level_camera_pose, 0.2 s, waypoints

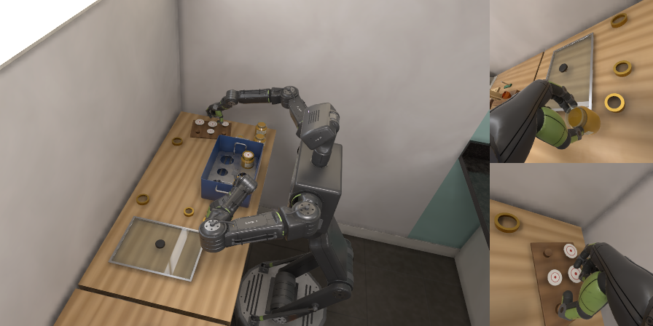R -60 1235 1667, 0 100 -1, -73 1 68, 27, tips 16 18 107, 16 76 108, 6 44 74, -10 40 66, -21 39 60. L -3 1235 988, 0 100 0, 95 0 30, 33, tips 16 -23 124, 23 -71 125, 6 -69 125, -10 -43 56, -22 -42 51. Base. Camera 1348, 6 68 73, 100 -9 0
R485809667500600499427501568027t500500500i500500500m500500500r500500500l500500500 L499809497500600500595500530033t500500500i500500500m500500500r500500500l500500500 B500500500

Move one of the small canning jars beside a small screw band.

R481817671500600499442500581027i500499500l501500500 L507811503501600499595499530019t502471491i499516496m500513495 B500501500
